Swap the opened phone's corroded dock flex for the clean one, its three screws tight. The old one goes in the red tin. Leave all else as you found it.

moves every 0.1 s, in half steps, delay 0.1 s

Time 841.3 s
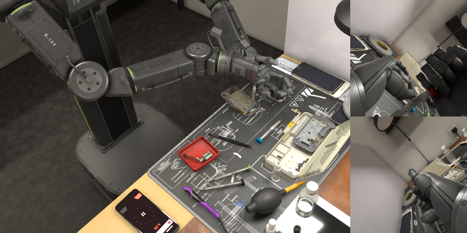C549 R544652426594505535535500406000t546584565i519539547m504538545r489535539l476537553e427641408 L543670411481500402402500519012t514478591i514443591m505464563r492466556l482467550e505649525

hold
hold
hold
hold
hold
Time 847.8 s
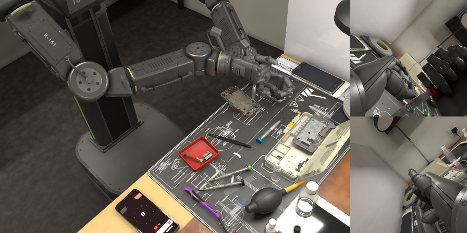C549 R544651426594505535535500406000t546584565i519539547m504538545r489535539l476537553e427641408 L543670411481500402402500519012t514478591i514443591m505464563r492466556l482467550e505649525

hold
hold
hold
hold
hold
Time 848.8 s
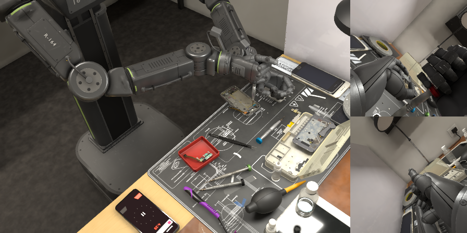C549 R544651426594505535535500406000t546584565i519539547m504538545r489535539l476537553e427641408 L543670411481500402402500519012t514478591i514443591m505464563r492466556l482467550e505649525

hold
hold
hold
hold
hold
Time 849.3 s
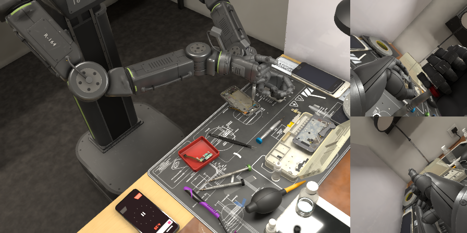C549 R544651426594505535535500406000t546584565i519539547m504538545r489535539l476537553e427641408 L543670411481500402402500519012t514478591i514443591m505464563r492466556l482467550e505649525

hold
hold
hold
hold
hold
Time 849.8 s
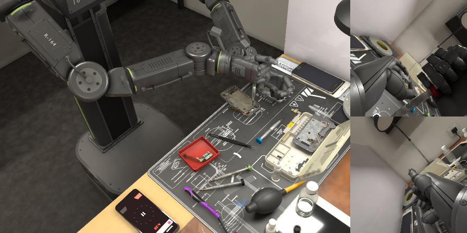C549 R544651426594505535535500406000t546584565i519539547m504538545r489535539l476537553e427641408 L543670411481500402402500519012t514478591i514443591m505464563r492466556l482467550e505649525

hold
hold
hold
hold
hold
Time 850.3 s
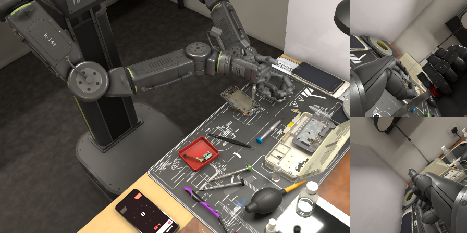C549 R544651426594505535535500406000t546584565i519539547m504538545r489535539l476537553e427641408 L543670411481500402402500519012t514478591i514443591m505464563r492466556l482467550e505649525

hold
hold
hold
hold
hold
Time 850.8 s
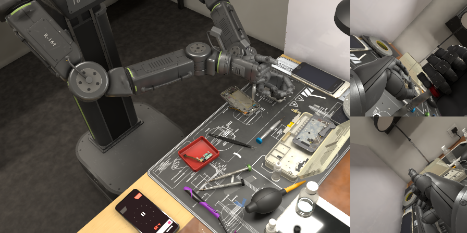C549 R544651426594505535535500406000t546584565i519539547m504538545r489535539l476537553e427641408 L543670411481500402402500519012t514478591i514443591m505464563r492466556l482467550e505649525

hold
hold
hold
hold
hold
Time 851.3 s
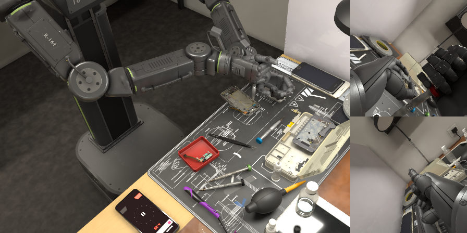C549 R544651426594505535535500406000t546584565i519539547m504538545r489535539l476537553e427641408 L543670411481500402402500519012t514478591i514443591m505464563r492466556l482467550e505649525

hold
hold
hold
hold
hold
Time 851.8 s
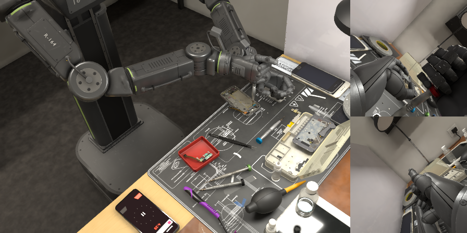C549 R544651426594505535535500406000t546584565i519539547m504538545r489535539l476537553e427641408 L543670411481500402402500519012t514478591i514443591m505464563r492466556l482467550e505649525

hold
hold
hold
hold
hold
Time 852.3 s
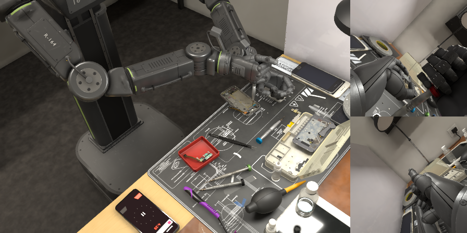C549 R544651426594505535535500406000t546584565i519539547m504538545r489535539l476537553e427641408 L543670411481500402402500519012t514478591i514443591m505464563r492466556l482467550e505649525

hold
hold
hold
hold
hold
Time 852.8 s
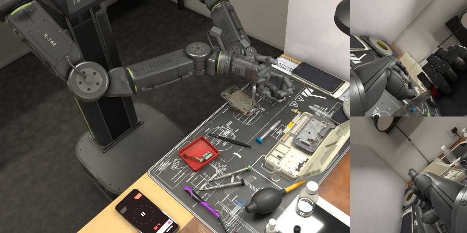C549 R544651426594505535535500406000t546584565i519539547m504538545r489535539l476537553e427641408 L543670411481500402402500519012t514478591i514443591m505464563r492466556l482467550e505649525

hold
hold
hold
hold
hold
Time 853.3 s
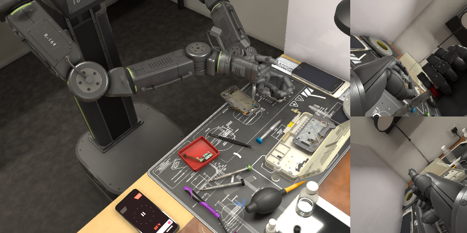C549 R544651426594505535535500406000t546584565i519539547m504538545r489535539l476537553e427641408 L543670411481500402402500519012t514478591i514443591m505464563r492466556l482467550e505649525

hold
hold
hold
hold
hold
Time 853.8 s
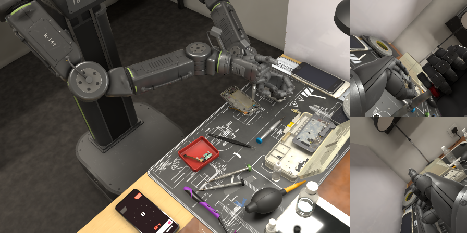C549 R544651426594505535535500406000t546584565i519539547m504538545r489535539l476537553e427641408 L543670411481500402402500519012t514478591i514443591m505464563r492466556l482467550e505649525

hold
hold
hold
hold
hold
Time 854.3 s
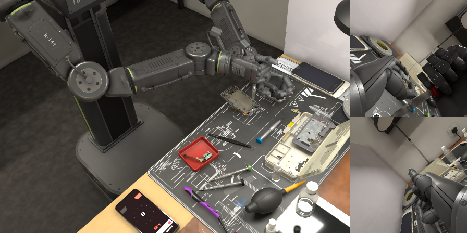C549 R544651426594505535535500406000t546584565i519539547m504538545r489535539l476537553e427641408 L543670411481500402402500519012t514478591i514443591m505464563r492466556l482467550e505649525

hold
hold
hold
hold
hold
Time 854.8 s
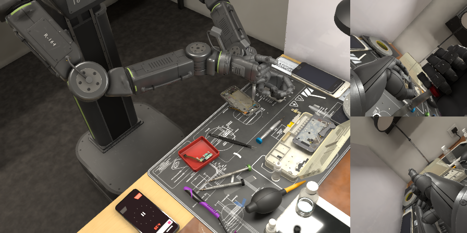C549 R544651426594505535535500406000t546584565i519539547m504538545r489535539l476537553e427641408 L543670411481500402402500519012t514478591i514443591m505464563r492466556l482467550e505649525

hold
hold
hold
hold
hold
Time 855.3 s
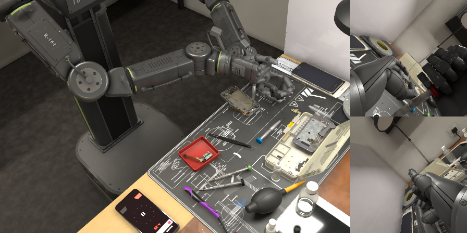C549 R544651426594505535535500406000t546584565i519539547m504538545r489535539l476537553e427641408 L543670411481500402402500519012t514478591i514443591m505464563r492466556l482467550e505649525

hold
hold
hold
hold
hold
